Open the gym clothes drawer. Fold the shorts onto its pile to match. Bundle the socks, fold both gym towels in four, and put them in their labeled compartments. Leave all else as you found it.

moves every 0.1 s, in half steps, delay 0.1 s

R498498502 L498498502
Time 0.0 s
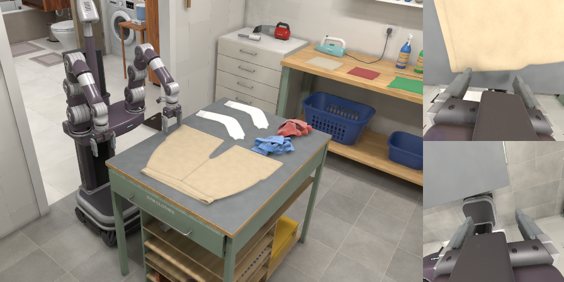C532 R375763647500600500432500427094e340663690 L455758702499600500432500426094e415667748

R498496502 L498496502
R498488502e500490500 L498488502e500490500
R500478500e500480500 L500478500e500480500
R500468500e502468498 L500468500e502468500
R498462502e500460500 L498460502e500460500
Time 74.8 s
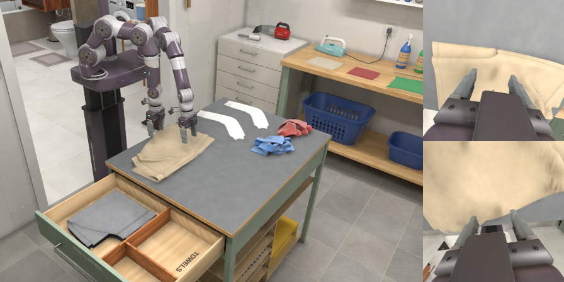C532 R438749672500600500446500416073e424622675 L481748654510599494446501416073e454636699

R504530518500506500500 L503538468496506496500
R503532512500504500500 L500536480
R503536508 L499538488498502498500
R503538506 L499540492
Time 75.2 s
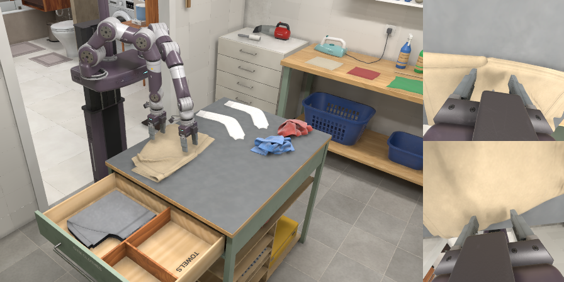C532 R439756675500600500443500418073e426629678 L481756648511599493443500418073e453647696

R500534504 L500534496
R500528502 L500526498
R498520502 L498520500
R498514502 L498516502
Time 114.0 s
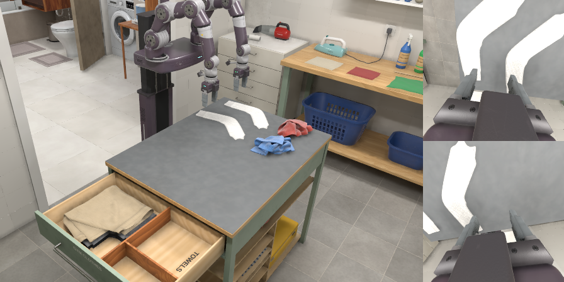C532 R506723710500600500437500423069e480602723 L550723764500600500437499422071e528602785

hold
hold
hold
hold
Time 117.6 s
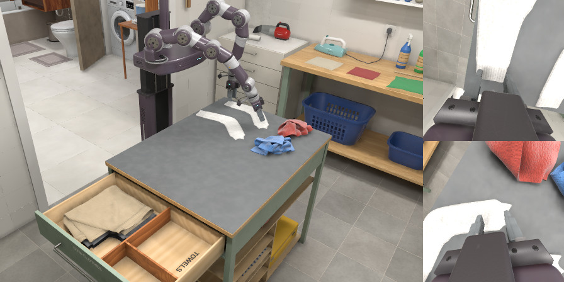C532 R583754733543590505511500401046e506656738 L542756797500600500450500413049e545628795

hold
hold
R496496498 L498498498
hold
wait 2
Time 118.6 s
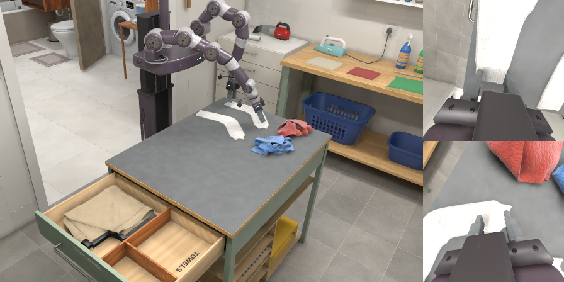C532 R585757732543590505511500401046e506659738 L542758797500600500450500413049e546630795

R506526499 L498526504
R502520502 L496520502
R500516500 L496516500
R498512500 L496514500
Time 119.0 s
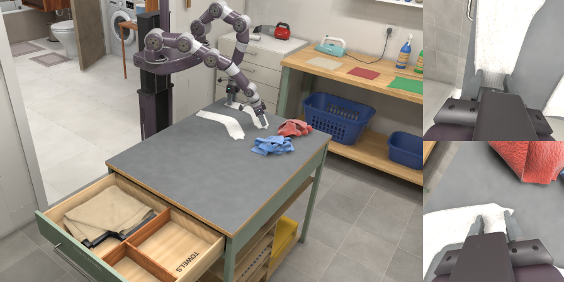C532 R586762732543590505511500401046e506668738 L542764798500600500450500413049e547636795

R498506500500500498497 L498508500
R496506500500500500509 L498504500500498500497
hold
hold
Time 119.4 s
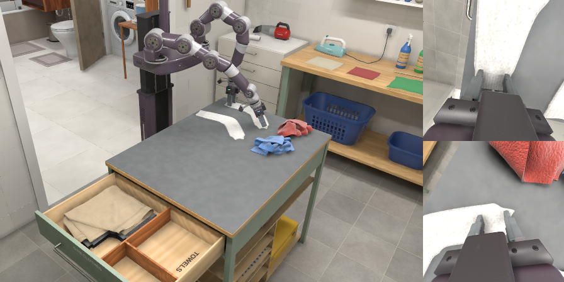C532 R587763732544590505511500401045e505671738 L542765798500600500451500413046e548638795

hold
hold
R496506500500500500493 L498502500500500500495
hold
hold
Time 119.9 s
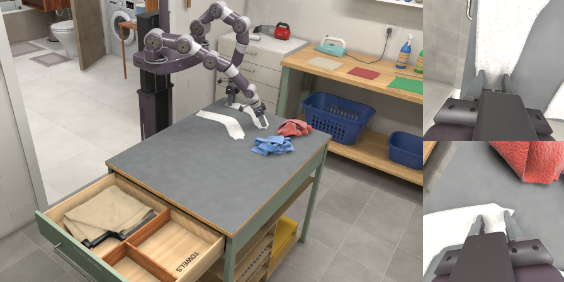C532 R587763732544590505511500401044e505671738 L542765798500600500451500413041e548638795

hold
R494506501500500500494 L498502500500500500493
hold
hold
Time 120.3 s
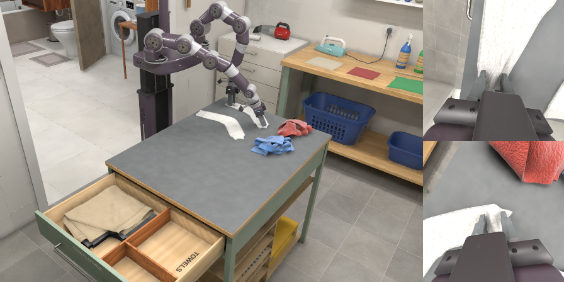C532 R587763732544590505511500401033e505671738 L542765798500600500451500413035e548638795

hold
R494506501500500502493 L498502500500500500493
hold
hold
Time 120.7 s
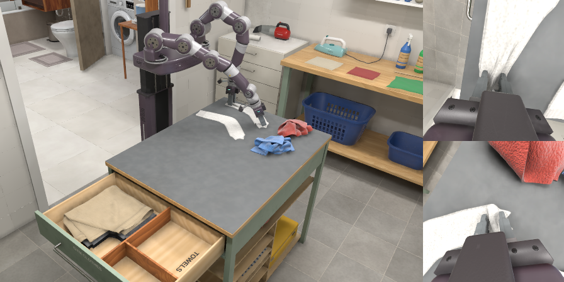C532 R587763732544590505511500401026e505671738 L542765798500600500451500413028e548638795

hold
R494506501500500500494 L498502500500500500493
hold
hold
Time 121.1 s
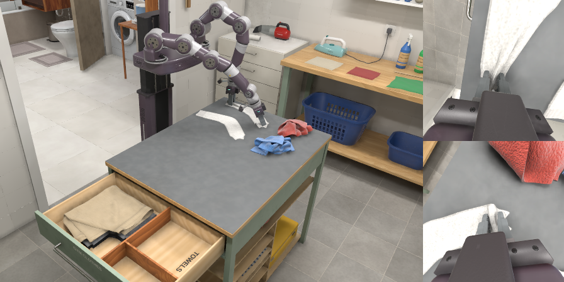C532 R587763732544590505511500401020e505671738 L542765798500600500451500413021e548638795

hold
R494506501500498502493 L498502500500500500493
hold
hold
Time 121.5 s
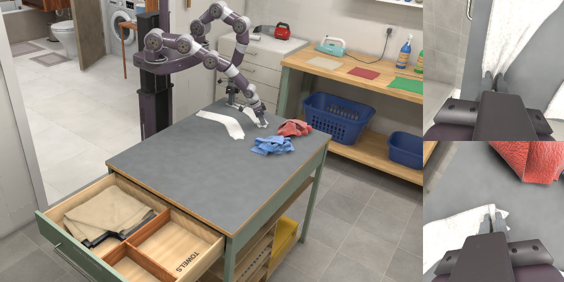C532 R587763732544590505511500401013e505671738 L542765798500600500450500413014e548638795

hold
R494506499500500500493 L498502500500500500493
R496506498500500500493 L498502500500500500493
R496506498500500502495
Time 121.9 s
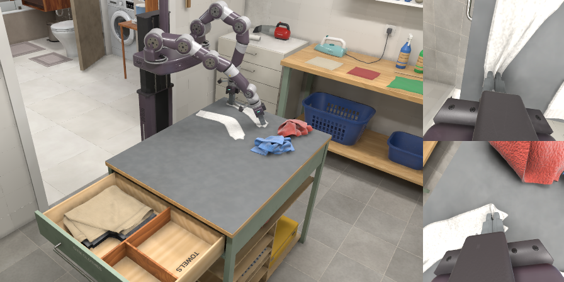C532 R587763732544590505511500401004e505671738 L542765798500600500450500413005e548638795

hold
R494506501
hold
hold
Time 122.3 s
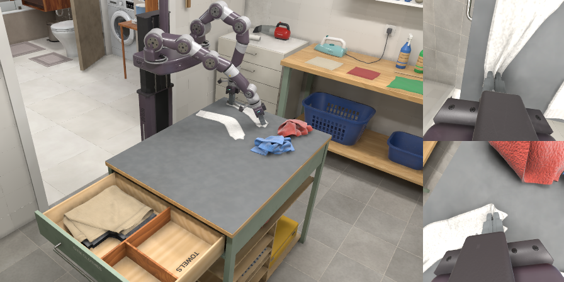C532 R587763732544590505511500401003e505671738 L542765798500600500450500413005e548638795

hold
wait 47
R494500503 L496496498
R492492505 L496488498
R490478505 L496476498
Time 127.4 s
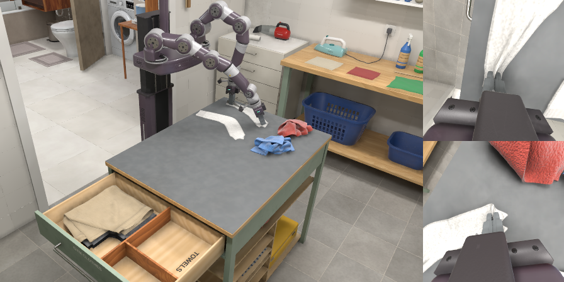C532 R587763733544590505511500401003e505671738 L542764798500600500450500413005e548638795

R489466507 L494466499
R489460507 L492462499
R489460507 L492462497
R490460505 L491462495
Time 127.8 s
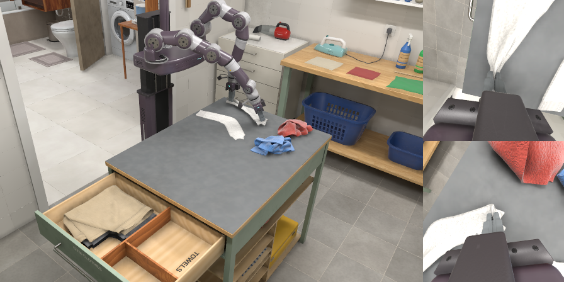C532 R585757734544590505511500401003e506662739 L542758797500600500451500413005e546632795

R492458503 L491460493
R492454501 L489456491
R492450499 L487450489500498500500
R487444495500498502500 L485444485
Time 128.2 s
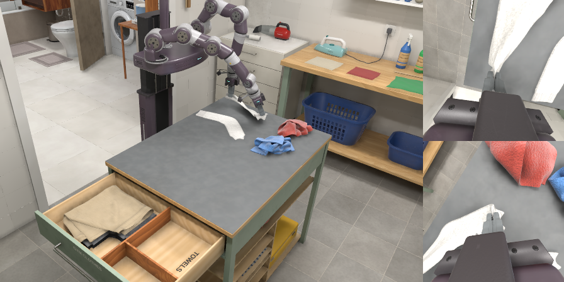C532 R584748735544590505511500401003e506652739 L540749796500600500451500413005e543623795

R485440489 L480440482500498500500
R483440486498498502500 L476440478
R481442486 L473444474500498500500
R480452484500496502500 L473454474
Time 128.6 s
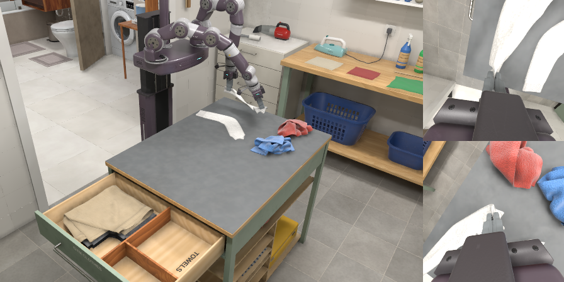C532 R582736732543590505513500401003e505640738 L536737792501600500452500412005e535611793

R480464484 L473466474500498502500
R480482482e493488493 L473480474500496502500e481482474
R478494482500498502500e493490489 L471494475500496500500e494494480
R476506478500496502500 L469506473e483508467
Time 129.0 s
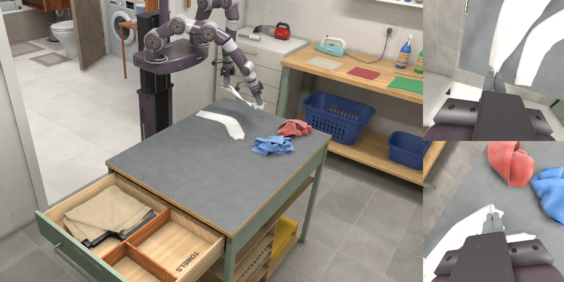C532 R578730729542591506514500401003e502633736 L531731786500600500454500411005e528604790

R474512476 L467514473500498500500e481514466
R474514476498496500500 L467516473500496500500
R472518477 L467516475
R472520479498498502500 L470518477
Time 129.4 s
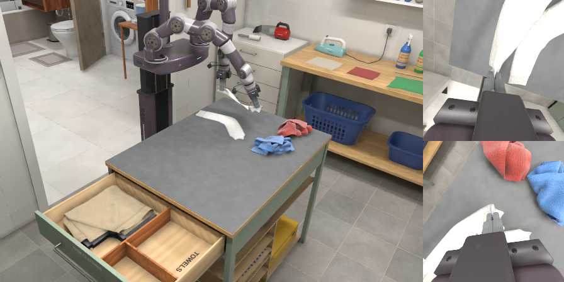C532 R573733724541591507517500401003e500632733 L525734781500600501456501410005e524606783

R472520479500498502500 L472520477498498500500
R472520479500498502500 L472522479
R472522481498498502500 L472524481
R472526483498498502500 L472526483
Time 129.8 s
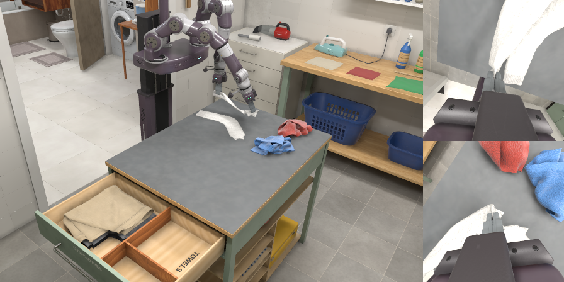C532 R568737719539592507518500402003e498634730 L519739776500600500457500410005e519611776

R472530483 L474528482500498500500
R472530483500498502500 L474530484
R472528483 L474530484
R472528485498500502500 L474528484
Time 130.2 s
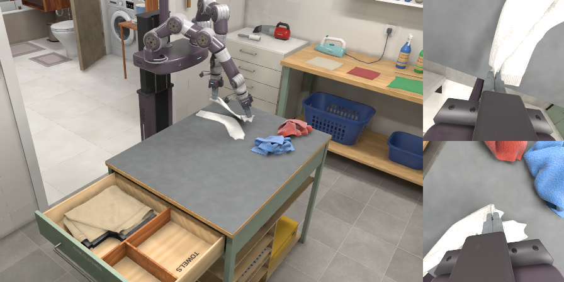C532 R562744715538592508519500402003e496638727 L514745772500600501458501409005e515617770

R475526486498500502500 L476526484
R477524486 L477526486
R479524486 L479524486
R479524486 L479522486
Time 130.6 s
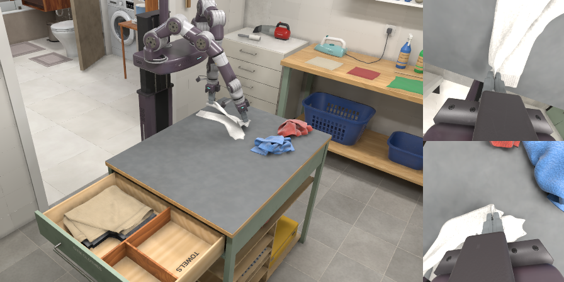C532 R557750712537593507519500402003e495642725 L509751768501600501458501409005e510623765

R479522486 L479522486
R479522486 L481522488
R481522488 L481522488
R481520488 L481522488
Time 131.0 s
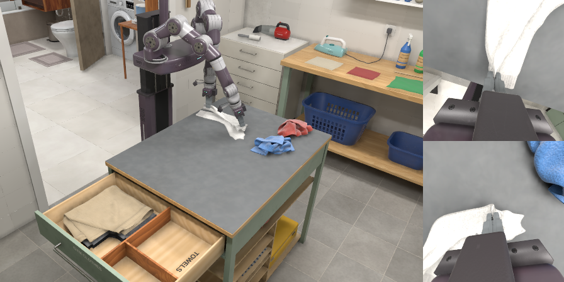C532 R553755709537593507520500402003e493646723 L505756765501600501458501409005e506628762

R481520490 L483522488
R483520490 L483520490
R483520490 L483518492
R487514491 L487516493
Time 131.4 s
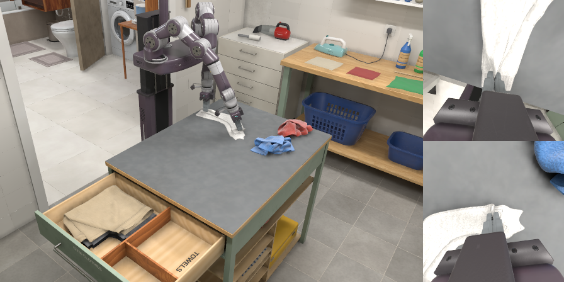C532 R550760706537593507519500402003e491650721 L501761763501600500458501409005e502633759

R489510495 L491510495
L496504498
L498500500
hold
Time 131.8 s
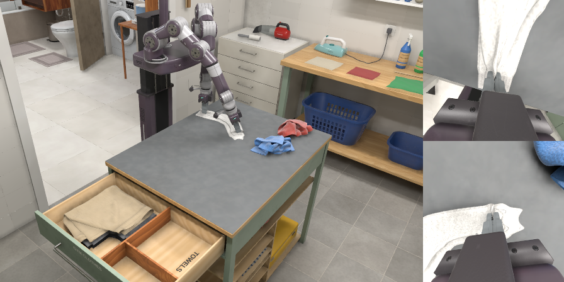C532 R548762705537593507519500402003e489652720 L500763761500600500458500409005e500636758

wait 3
R500498504 L500500504
hold
L498498504500498500500
L498498502
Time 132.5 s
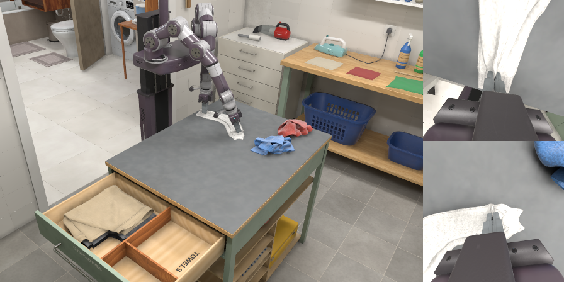C532 R549762705537593507519500402003e490652720 L500763762500600500458500409005e500636758

hold
hold
R498498500 L498500500
R496500498 L496500500
R494500497 L492500499
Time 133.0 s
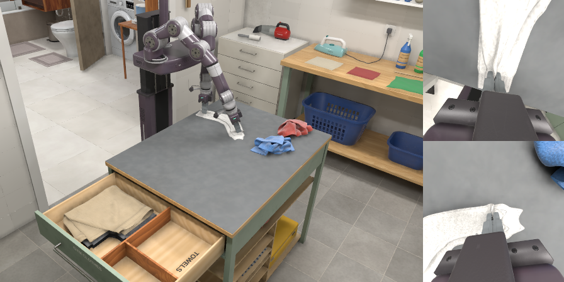C532 R548762705537593507519500402003e490652720 L500763761500600500458500409005e500636758

R492500497 L490500497
R494498497 L492498497
R494498497 L494498499
hold
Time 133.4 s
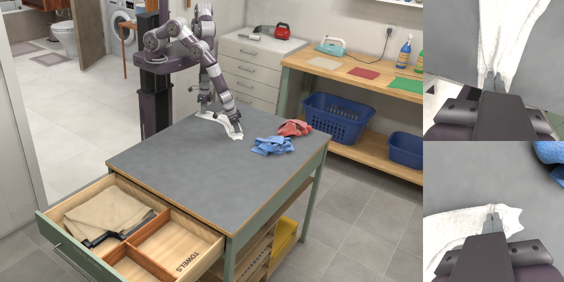C532 R547762704537593507519500402003e489652720 L498763761500600500458501409005e498636758

hold
hold
R500498498500500500510 L500500500500500500505
R501498494500500500524 L500500500500500500523
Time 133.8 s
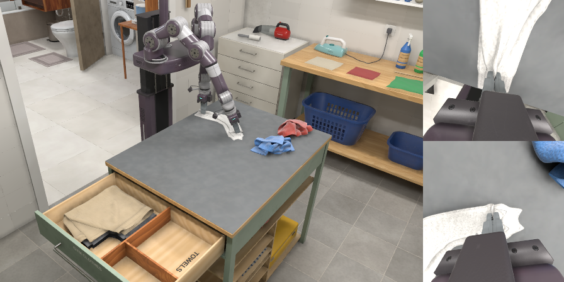C532 R547762704537593507519500402008e489652719 L498763761500600500458500409008e498636758

R501498490
R501498490500500500517 L498498502498500500517
R501496492
R500494496500498500504 L498496502500500500504
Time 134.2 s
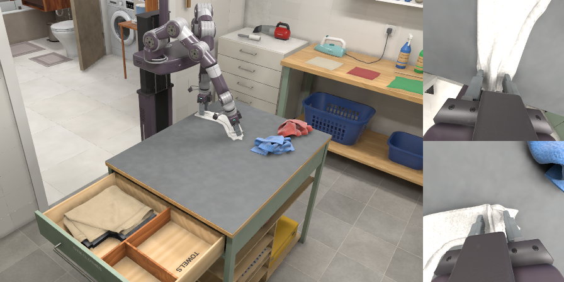C532 R547762701537593507519500402044e489653718 L498763760500600500458500409045e498636758

R498484500498496504500 L500486504
R496472502497492508504 L502474504500500500503
R497458506497490510500 L505460506
R497448508497490512504 L507450507500502500504
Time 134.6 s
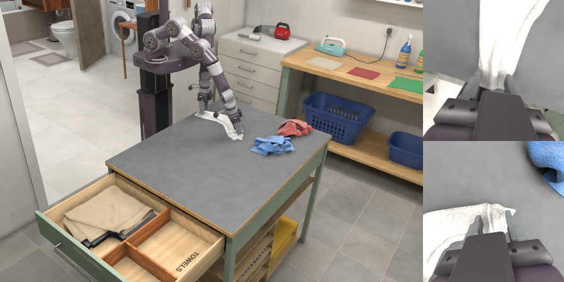C532 R547758701533594508523500403052e490650717 L498760761500600500458500409052e498634758

R495448513497490512500 L509446511
R494454517495488513503 L515448515500504500504
R491458529495486513500 L526448524500508500500
R490460541495484513503 L537448533502510500505
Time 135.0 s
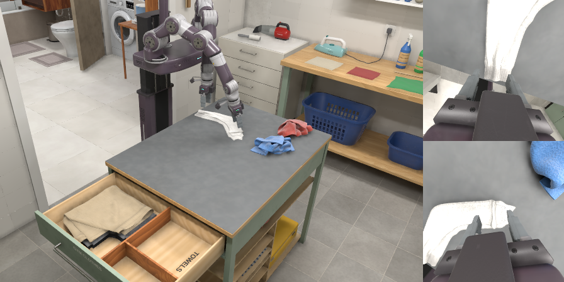C532 R546748704524597507531499405059e492639719 L501749763500600500456500410060e501623762

R487464553495482515500 L550448543502512500500
R486466562495482515503 L557450549500512500504
R484474564495484515500 L561454550500512498500
R484480562493484513500 L561456548502512498500
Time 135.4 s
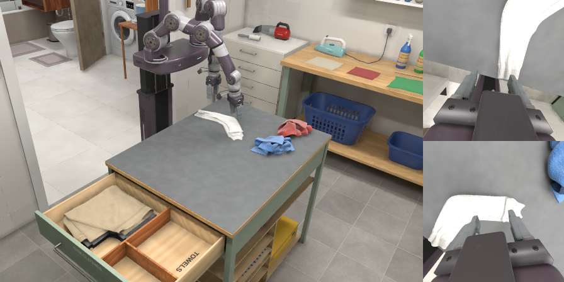C532 R544741715514599506543500410065e494630726 L512738772499600499449499414069e511612771

R483490558495484511500 L560458545502514498500
R481498554497486508503 L560462541500518498500
R481506552497486508500 L562466536502520498500
R481510552497486506500 L563468532502522500500
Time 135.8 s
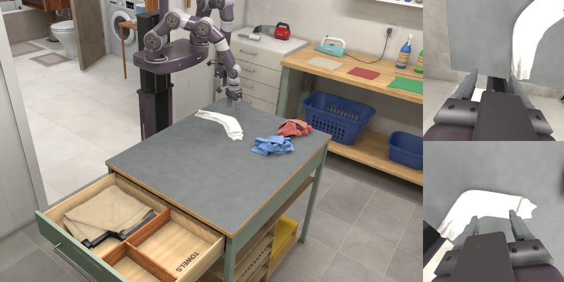C532 R540739727506600503552499415068e495627734 L525730781500600499439499421069e521604783

R479518552497486506500 L567470530502522500500
R478522548497488506500 L565474530500522500500
R479522538496490504500 L554478523500518500500
R485516528498492502503 L544484514500512498500
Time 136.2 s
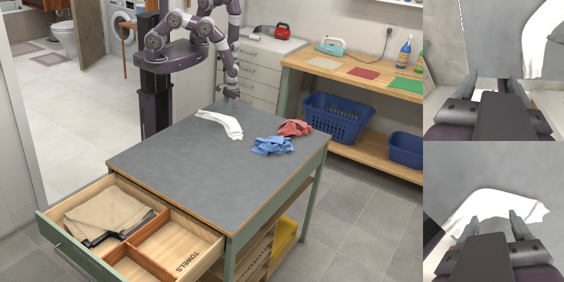C532 R537744737501600500560500420068e497628741 L538724787500600500428500431069e529598793

R491506515500496502500 L523490506500506498500
hold
hold
L498500500
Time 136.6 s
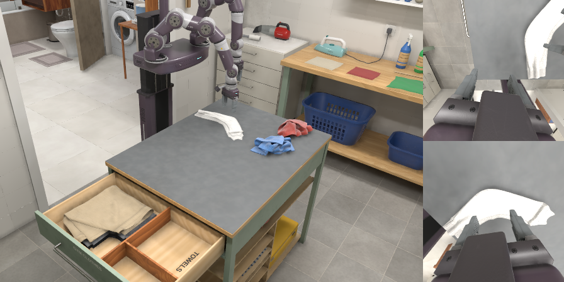C532 R535745740500600500562500422071e497629744 L543723788500600500425500434069e530597796

hold
R498500500
hold
hold
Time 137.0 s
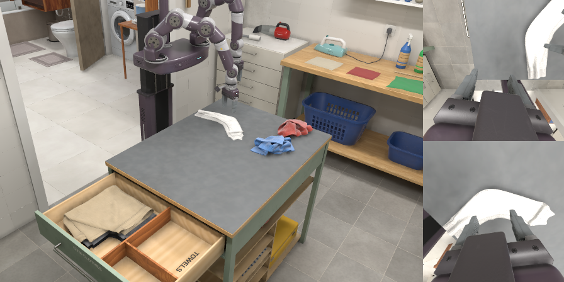C532 R535745740500600500562500422071e497629744 L543723789500600500425500434069e531597796

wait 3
R496498498 L496498498
hold
L496498498
hold
